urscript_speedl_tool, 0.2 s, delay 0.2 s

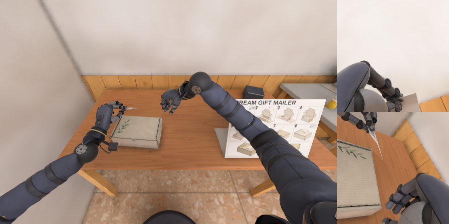R 0 391 416, -7 100 6, -77 -9 63, 13, tips 15 33 124, 21 61 126, 4 61 126, -12 61 121, -27 64 109. L -209 375 411, 35 42 84, 9 88 -47, 0, tips 15 -41 124, 24 -50 126, 7 -52 125, -10 -43 56, -22 -42 51. Base. Head -8 44. Camera 1379, 0 70 72, 100 0 0

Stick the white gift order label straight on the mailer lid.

speedl(in_tool([0.000, 0.037, 0.103, 0.10, -0.02, 0.05]), a=5) # right
rq_move(220) # right
set_thumb([0.000, 0.000, 0.000]) # right
set_index([0.000, 0.000, 0.000]) # right
set_middle([0.000, 0.000, 0.000]) # right
set_ring([0.000, 0.000, 0.000]) # right
set_little([0.000, 0.000, 0.000]) # right
speedl(in_tool([0.044, 0.101, 0.064, -0.02, 0.13, 0.01]), a=5) # left
rq_move(254) # left
set_thumb([0.000, 0.000, 0.000]) # left
set_index([0.000, 0.000, 0.000]) # left
set_middle([0.000, 0.000, 0.000]) # left
set_ring([0.000, 0.000, 0.000]) # left
set_little([0.000, 0.000, 0.000]) # left
set_base([0.000, 0.000, 0.00])
set_head([0.00, 0.00])
